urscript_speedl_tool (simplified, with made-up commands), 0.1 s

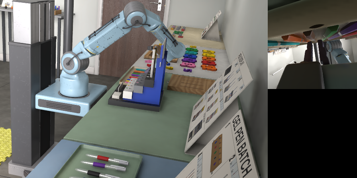R 116 467 1743, -71 69 15, -20 1 -98, 14. Base. Camera 494, 3 31 95, 100 -9 0

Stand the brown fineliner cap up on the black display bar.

speedl(in_tool([0.010, 0.011, 0.006, 0.00, 0.00, 0.00]), a=5)
rq_move(215)
set_base([0.000, 0.000, 0.00])
